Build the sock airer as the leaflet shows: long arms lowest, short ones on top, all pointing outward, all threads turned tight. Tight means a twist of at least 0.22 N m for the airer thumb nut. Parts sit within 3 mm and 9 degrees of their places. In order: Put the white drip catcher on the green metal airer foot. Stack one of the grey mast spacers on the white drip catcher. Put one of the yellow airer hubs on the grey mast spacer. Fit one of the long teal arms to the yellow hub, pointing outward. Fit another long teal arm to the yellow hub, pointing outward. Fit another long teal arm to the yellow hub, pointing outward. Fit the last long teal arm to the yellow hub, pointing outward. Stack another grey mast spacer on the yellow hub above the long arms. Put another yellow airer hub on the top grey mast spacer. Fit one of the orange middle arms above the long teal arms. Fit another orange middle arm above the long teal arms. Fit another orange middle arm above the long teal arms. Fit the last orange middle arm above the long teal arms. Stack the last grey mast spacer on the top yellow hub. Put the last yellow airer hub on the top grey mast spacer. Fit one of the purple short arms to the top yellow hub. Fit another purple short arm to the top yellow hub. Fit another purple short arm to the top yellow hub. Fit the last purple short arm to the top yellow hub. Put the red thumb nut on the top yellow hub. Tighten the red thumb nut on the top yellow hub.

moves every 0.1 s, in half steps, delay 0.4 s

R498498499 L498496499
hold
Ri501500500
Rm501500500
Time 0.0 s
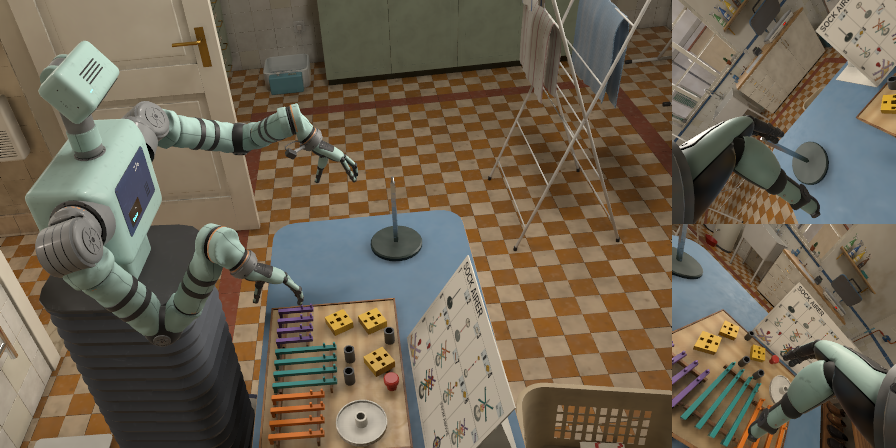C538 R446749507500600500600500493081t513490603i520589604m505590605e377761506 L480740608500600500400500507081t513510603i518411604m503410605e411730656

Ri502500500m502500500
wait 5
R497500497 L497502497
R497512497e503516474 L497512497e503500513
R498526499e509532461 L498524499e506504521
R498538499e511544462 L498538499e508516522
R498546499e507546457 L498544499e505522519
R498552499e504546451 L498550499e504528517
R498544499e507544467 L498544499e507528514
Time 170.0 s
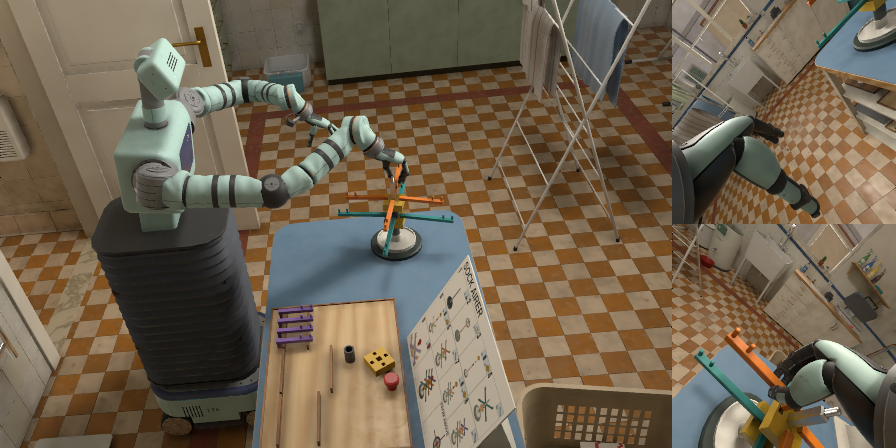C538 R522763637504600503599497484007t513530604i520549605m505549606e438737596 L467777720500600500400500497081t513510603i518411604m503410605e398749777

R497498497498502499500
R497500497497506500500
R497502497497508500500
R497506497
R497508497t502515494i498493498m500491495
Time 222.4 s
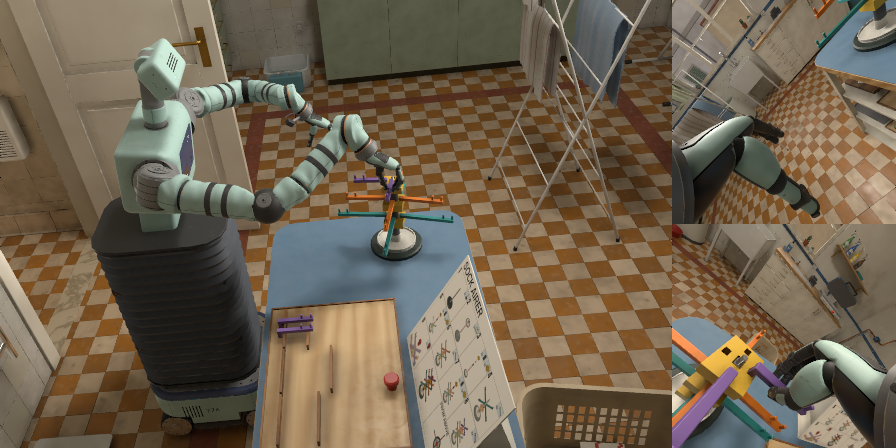C538 R516752610501600494596498471008t513529604i520548605m505550605e436736580 L467777720500600500400500497081t513510603i518411604m503410605e398749777

hold
hold
R498498499t501505498i499497499m500498499
R498500499t501500500i500499500m500499500
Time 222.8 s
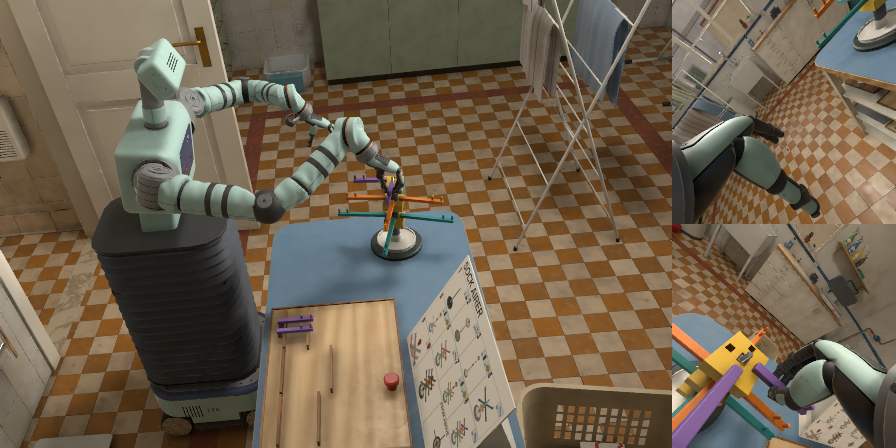C538 R516754610500600493596498471008t513529604i520548605m505550605e436737580 L467777720500600500400500497081t513510603i518411604m503410605e398749777

Rt500499500i500501500m500501500
Rt500499500i500502500m500502500
Rt500498500i500503500m500503500
Rt500497500i500503500m500503500
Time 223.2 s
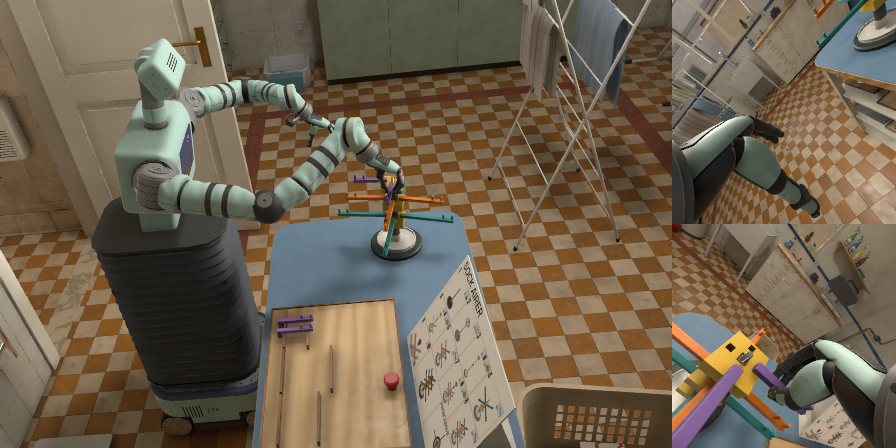C538 R516754610500600493596498471009t513528604i520548605m506550605e436737580 L467777720500600500400500497081t513510603i518411604m503410605e398749777

Ri500503500
R496494499i500504500m500502500
R496486499
R496474499t500499500
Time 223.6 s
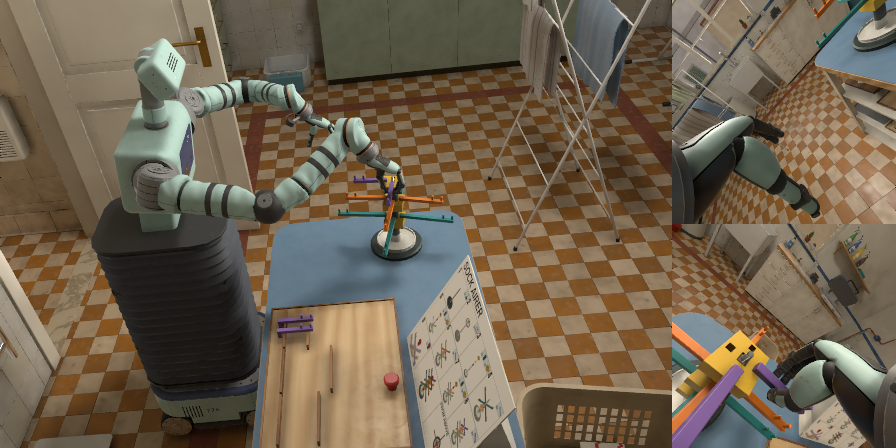C538 R516755610500600493596498471014t512526604i520551605m506553605e436737580 L467777720500600500400500497081t513510603i518411604m503410605e398749777

R496462499500502500500m500501500
R491452495501506498500
R474452484504510498500
R453462469506516499500
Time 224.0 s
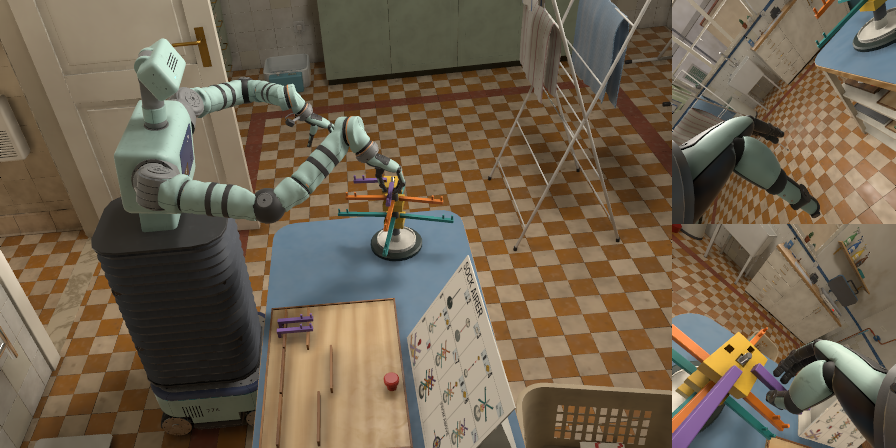C538 R516752610500600493596498471018t512524604i520555605m506555605e436736580 L467777720500600500400500497081t513510603i518411604m503410605e398749777

R429492448507524498500e479520435
R410522430508532496500e462536411
R403544419510538498500
R406552416510540498500e438516396
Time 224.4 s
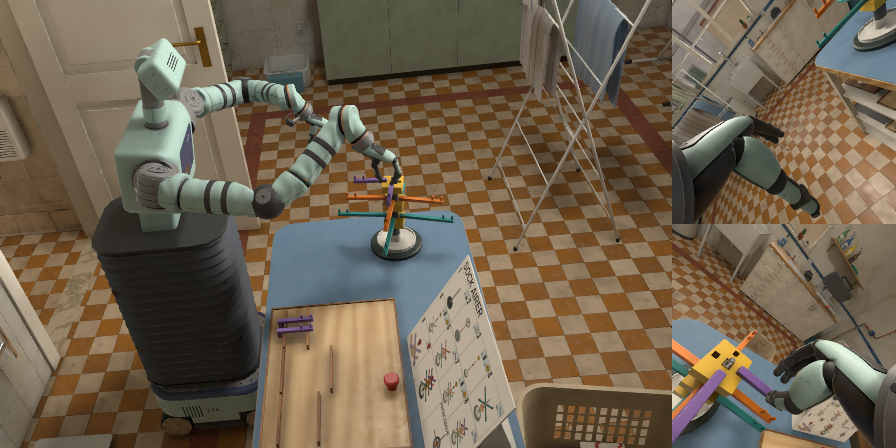C538 R511743607500600496593498463019t512523604i520555605m506556605e436733577 L467777720500600500400500497081t513510603i518411604m503410605e398749777

R407560418508542496500e428498396
R410564417509544495500e420494405
R411566416511546493500e417498418
R413568414509546495500e414500428
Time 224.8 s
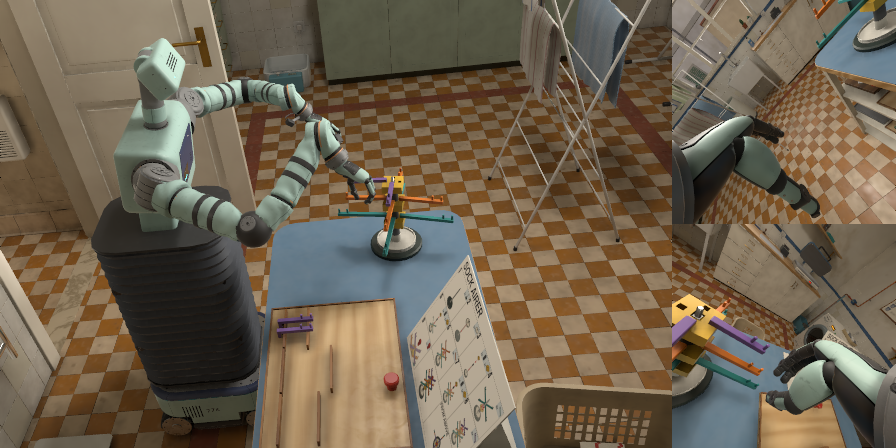C538 R492751591505600502580497440019t512523604i520555605m506556605e424740555 L467777719500600500400500497081t513510603i518411604m503410605e398749777

R416570414508546494500
R418570414506546492500
R420570412506544492500
R423570415505542491500
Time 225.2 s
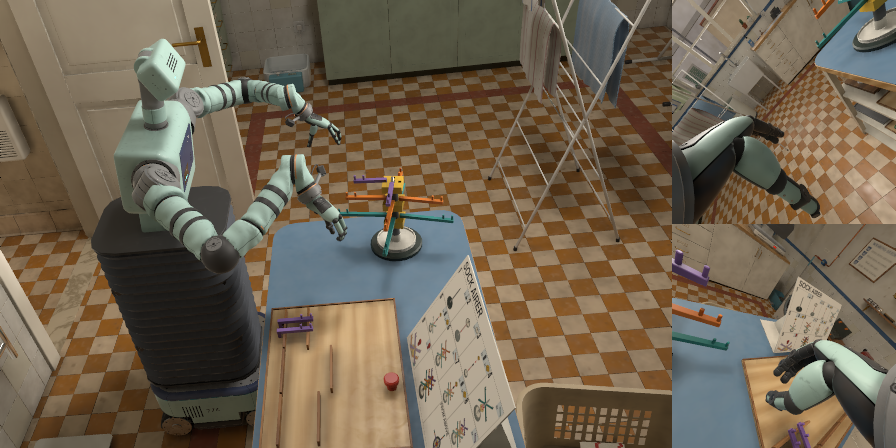C538 R474766573513599507556498417019t512523604i520555605m506556605e405739535 L467777719500600500400500497081t513510603i518411604m503410605e398749777

R429568420502538491500e425490474
R438564428502532491500e422548484
R444556435501526493500e427572494
R451550441498524496500e436562499
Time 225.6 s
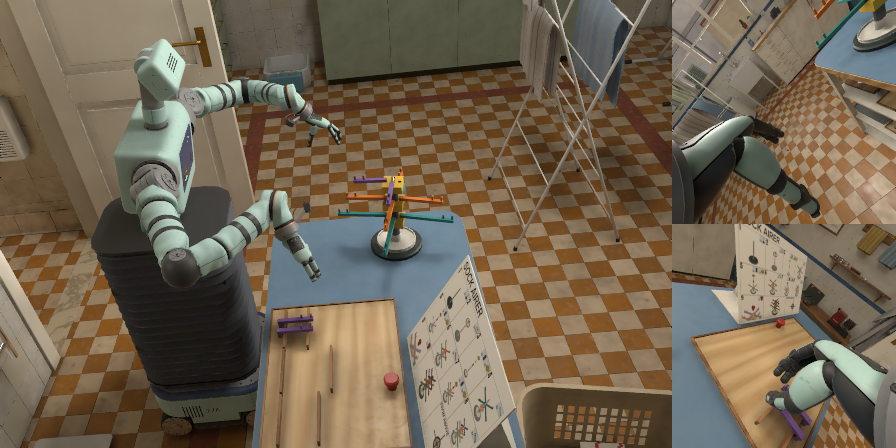C538 R457782554522597506526500404019t512523604i520555605m506556605e385735525 L467777719500600500400500497081t513510603i518411604m503410605e398749777

R466540459500516497500e461542504
R480528478500510497500e476528504
R489516491
hold
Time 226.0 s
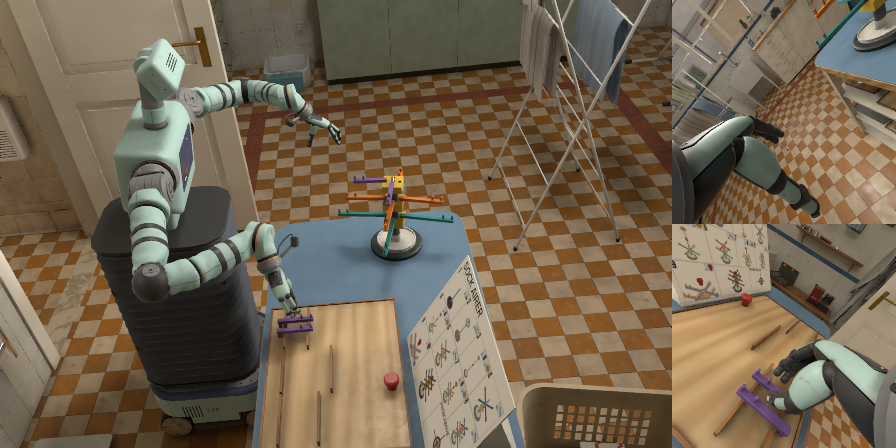C538 R446795540529596502506500400019t512523604i520555605m506556605e369745522 L467777719500600500400500497081t513510603i518411604m503410605e398749776

hold
hold
hold
hold
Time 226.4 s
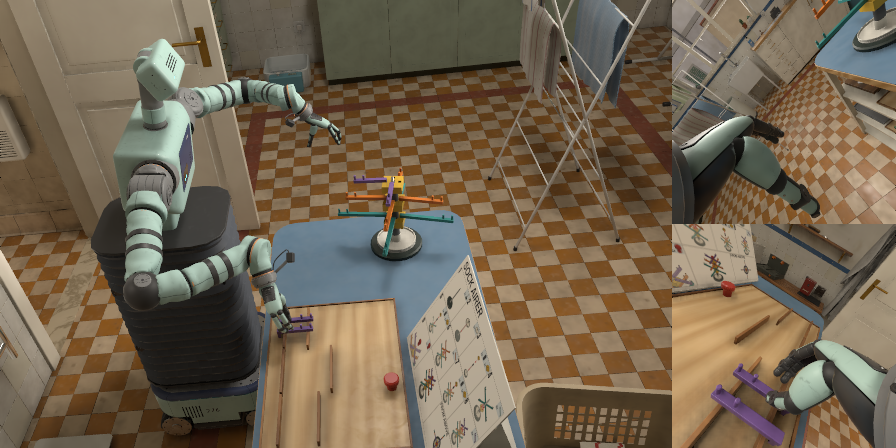C538 R443799536530595501501500400019t512523604i520555605m506556605e366748523 L467777719500600500400500497081t513510603i518411604m503410605e398749776

R500498503
hold
R499496502
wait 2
R497514500
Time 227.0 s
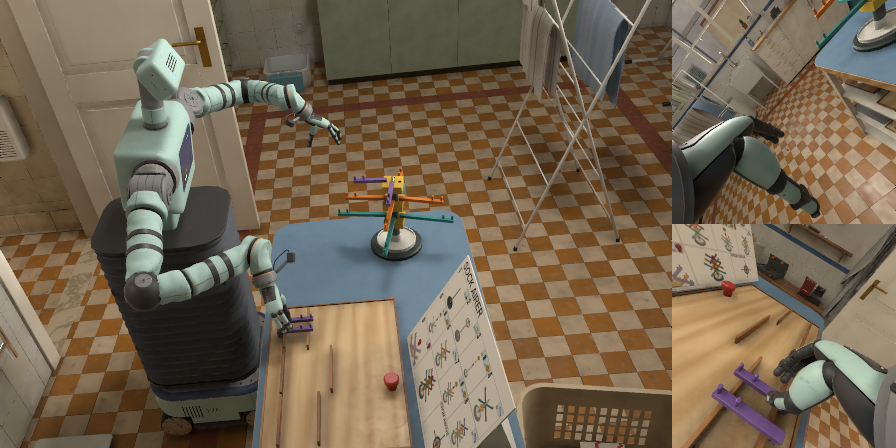C538 R443799537530595500501500400019t512523604i520555605m506556605e366749523 L467777719500600500400500497081t513510603i518411604m503410605e398749776

R499530502t500502500i500497500m500498500e498540512
R499526502t500505500i500495500m500495500e496548515
R497514500e495534512
R497504500t500504500i500495500m500495500e498516506
Rt500504500i500496500m500495500
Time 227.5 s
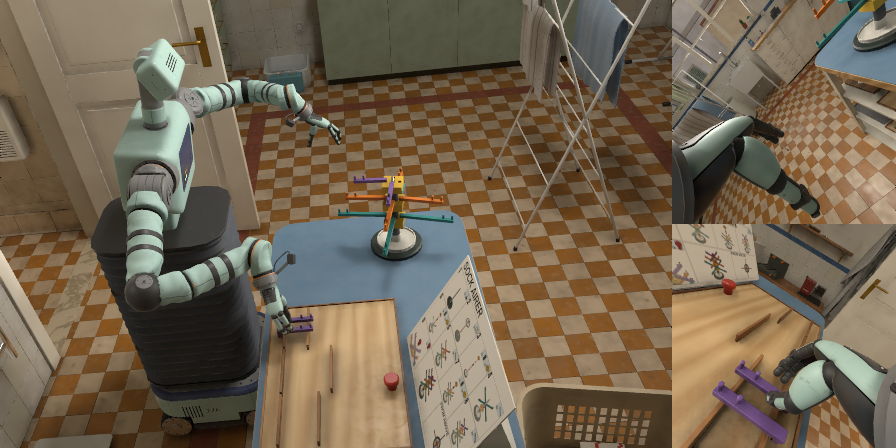C538 R443803537530596501501500400019t512524604i520555605m506555605e366752524 L467777719500600500400500497081t513510603i518411604m503410605e398749776

Rt501500500i499499500m499500500
Rt501505499i499498499m500499499
Rt501510497i499497498m499497498
Rt501512496i499495498m500495498
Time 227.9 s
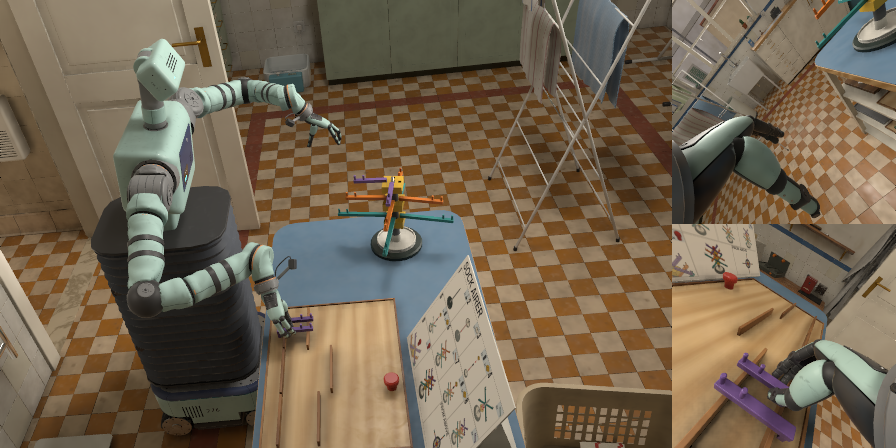C538 R443805537530596501501500400010t512527605i521550606m506550606e364757525 L467777719500600500400500497081t513510603i518411604m503410605e398749776

R497488500e500506503
R497478500t501511496i499493498m500494498e499510504
R499470502e499516507
R499466502e501520508
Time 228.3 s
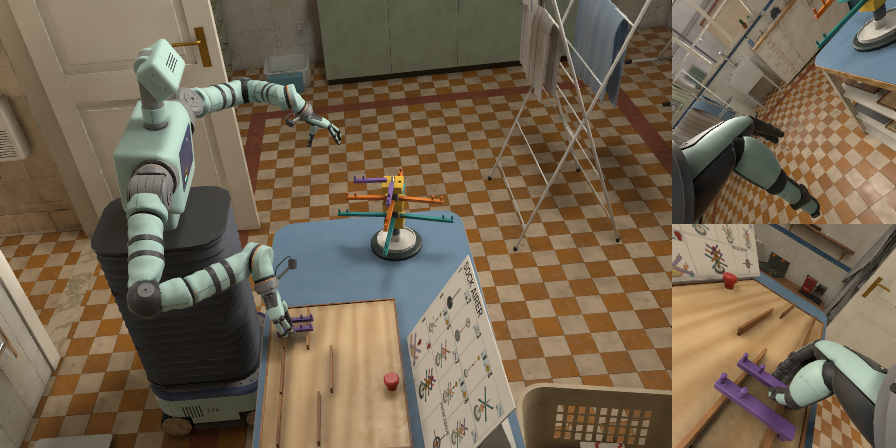C538 R443805537530596500501500400008t513529604i520550605m505550605e364757525 L467777719500600500400500497081t513510603i518411604m503410605e398749776

R497472500e503510505
R497482500e504500501
R500488500e504500501
hold
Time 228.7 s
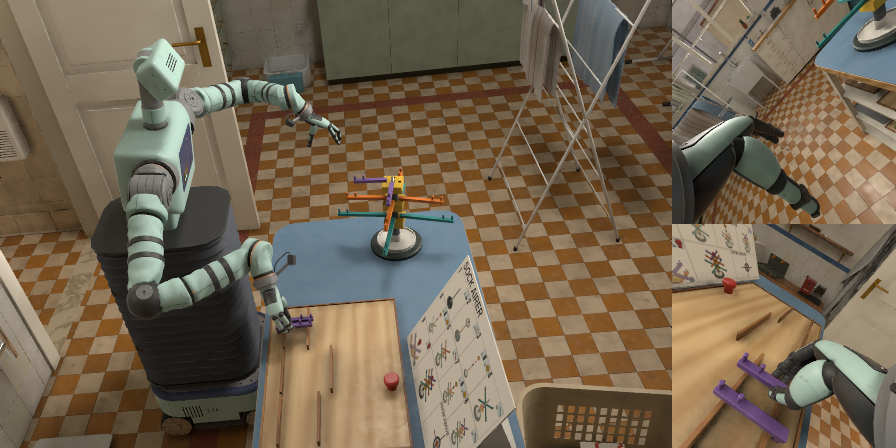C538 R443799537530596501501500400007t513529604i520549605m506550605e363759526 L467777719500600500400500497081t513510603i518411604m503410605e398749776

R497496500500502500500
hold
R499498502
hold
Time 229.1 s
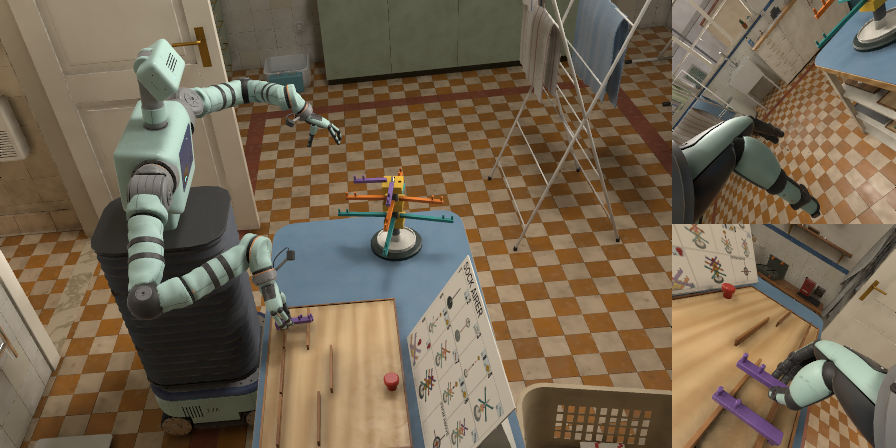C538 R443797537530596500501500400007t513529604i520549605m506549605e364759526 L467777719500600500400500497081t513510603i518411604m503410605e398749776

R499492502500498500500
R504468508500494500500
R515440520500488500500
R535422539500480500500
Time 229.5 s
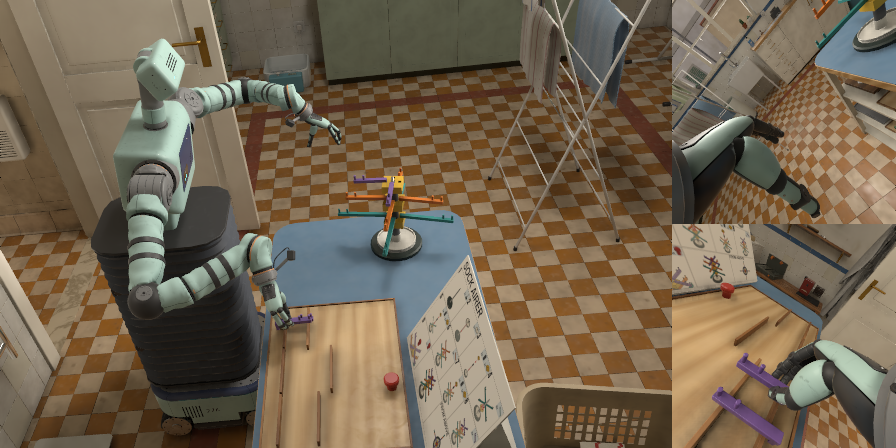C538 R443797537529596500501500400007t513529604i520549605m506549605e364760526 L467777719500600500400500497081t513510603i518411604m503410605e398749776

R554412560500472500500
R565412575500468500500
R568418580500466500500e594482521
R570424585498464499500e595478527
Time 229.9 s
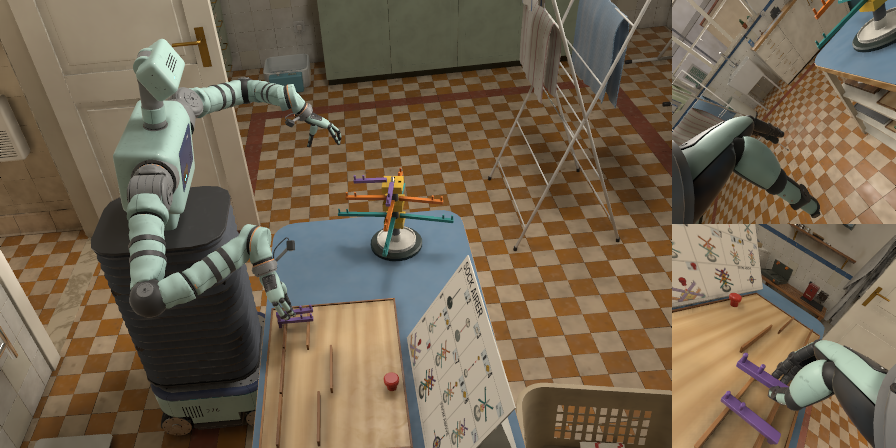C538 R448787541529596503510500400007t513529604i520549605m506549605e369755525 L467777719500600500400500497081t513510603i518411604m503410605e398749776

R572430589500462500500e594478534
R572434591501460498500
R572438594501460498500
R574442596501458498500
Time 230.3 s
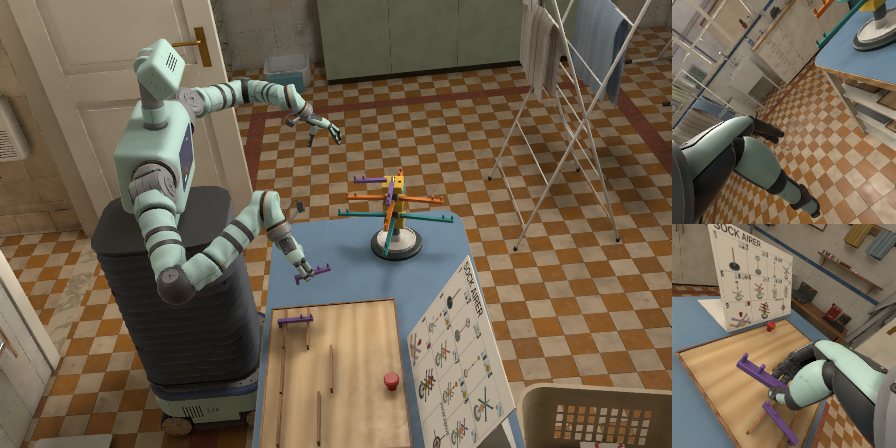C538 R463770559527596509534499406007t513529604i520549605m506549605e389748528 L467777719500600500400500497081t513510603i518411604m503410605e398749776

R574444598500458497500e587518580
R574450598500458497500e582518589
R574452601501458498500
R573456603503460497500
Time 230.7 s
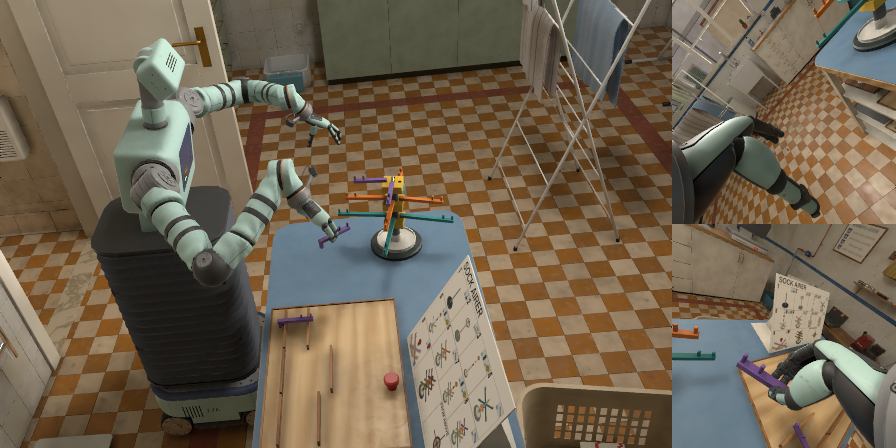C538 R479756579523596516560499420007t513529604i520549605m506549605e409746540 L467777719500600500400500497081t513510603i518411604m503410605e398749776

R573460603501462496500
R573466606501464496500e553484602
R573470606501464496500e546476604
R572482607500466497500
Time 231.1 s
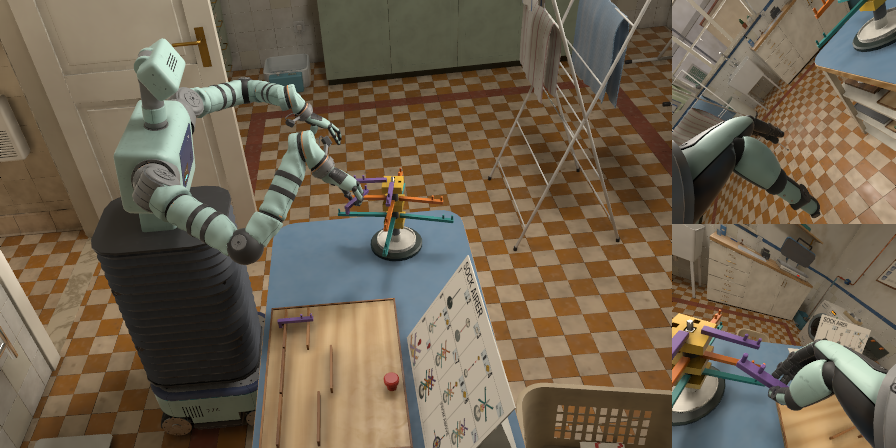C538 R498745603516596523584499445007t513529604i520549605m506549605e426746559 L467777719500600500400500497081t513510603i518411604m503410605e398749776

R571494606501470496500
R557512581501478496500
R537528552499486494500t500510497i499495498m499494497
R518532523501492496500
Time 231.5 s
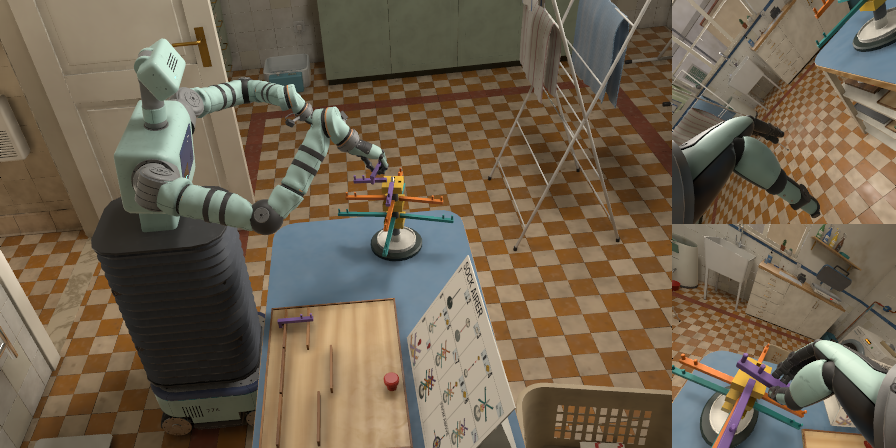C538 R514741627509596527595500469007t513529604i520549605m506549605e436739581 L467777720500600500400500497081t513510603i518411604m503410605e398749776

R504526501
R499514494
hold
R496498499
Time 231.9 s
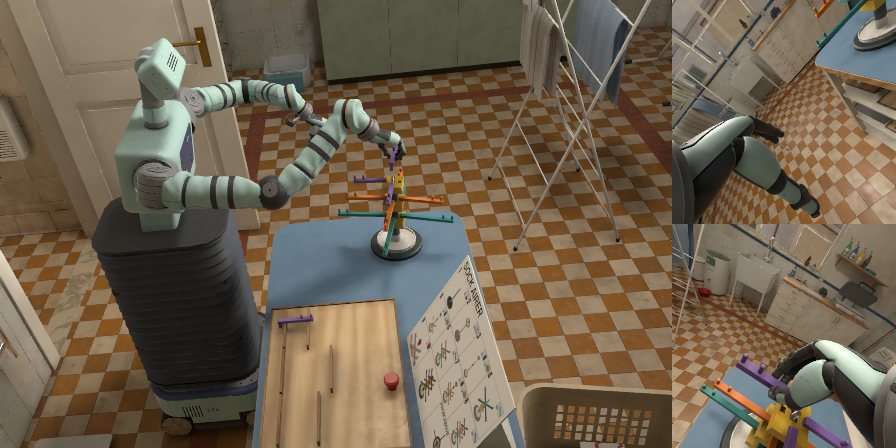C538 R521745637508596527597498478008t512529604i520549605m505549605e438736592 L467777720500600500400500497081t513510603i518411604m503410605e398749777

R496498499
hold
R497500497
R497502497502502501500
